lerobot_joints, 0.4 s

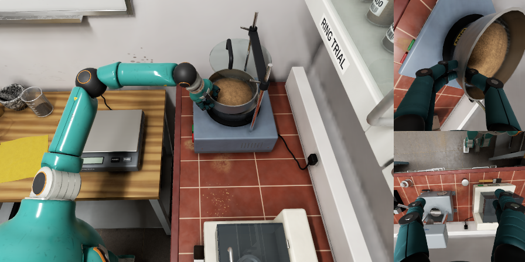R joints 168 1 120 77 41 115 47, 363 -242 470, 0 0 -100, 0 100 0, 126, tips 0 -75 146, 12 74 147, -12 74 147. L joints 132 101 -115 86 -90 73 44, 504 584 240, 40 28 -87, 71 51 49, 2, tips 0 10 144, 12 -9 145, -12 -9 145. Torso joints 472. Camera 441 -52 998, 0 55 -84, 100 -2 -1
{"right_j1.pos": 167.6, "right_j2.pos": 1.0, "right_j3.pos": 119.6, "right_j4.pos": 77.2, "right_j5.pos": 41.2, "right_j6.pos": 115.1, "right_j7.pos": 46.9, "right_grip.pos": 100, "right_thumb_x.pos": 0.0, "right_thumb_y.pos": -74.9, "right_thumb_z.pos": 145.6, "right_index_x.pos": 11.5, "right_index_y.pos": 73.6, "right_index_z.pos": 146.7, "right_middle_x.pos": -11.5, "right_middle_y.pos": 73.6, "right_middle_z.pos": 146.7, "left_j1.pos": 131.7, "left_j2.pos": 100.8, "left_j3.pos": -114.6, "left_j4.pos": 86.2, "left_j5.pos": -90.1, "left_j6.pos": 73.3, "left_j7.pos": 44.5, "left_grip.pos": 1, "left_thumb_x.pos": 0.0, "left_thumb_y.pos": 9.7, "left_thumb_z.pos": 143.6, "left_index_x.pos": 11.5, "left_index_y.pos": -9.0, "left_index_z.pos": 144.5, "left_middle_x.pos": -11.5, "left_middle_y.pos": -9.1, "left_middle_z.pos": 144.9, "t1.pos": 472.1}

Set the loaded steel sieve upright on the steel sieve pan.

{"right_j1.pos": 167.5, "right_j2.pos": 1.0, "right_j3.pos": 119.6, "right_j4.pos": 77.2, "right_j5.pos": 41.2, "right_j6.pos": 115.1, "right_j7.pos": 46.8, "right_grip.pos": 100, "right_thumb_x.pos": 0.0, "right_thumb_y.pos": -74.9, "right_thumb_z.pos": 145.6, "right_index_x.pos": 11.5, "right_index_y.pos": 73.6, "right_index_z.pos": 146.8, "right_middle_x.pos": -11.5, "right_middle_y.pos": 73.6, "right_middle_z.pos": 146.8, "left_j1.pos": 130.2, "left_j2.pos": 98.7, "left_j3.pos": -114.6, "left_j4.pos": 82.9, "left_j5.pos": -89.7, "left_j6.pos": 71.5, "left_j7.pos": 43.4, "left_grip.pos": 0, "left_thumb_x.pos": 0.0, "left_thumb_y.pos": -10.1, "left_thumb_z.pos": 132.0, "left_index_x.pos": 11.5, "left_index_y.pos": 7.5, "left_index_z.pos": 136.6, "left_middle_x.pos": -11.5, "left_middle_y.pos": 3.9, "left_middle_z.pos": 138.8, "t1.pos": 472.3}
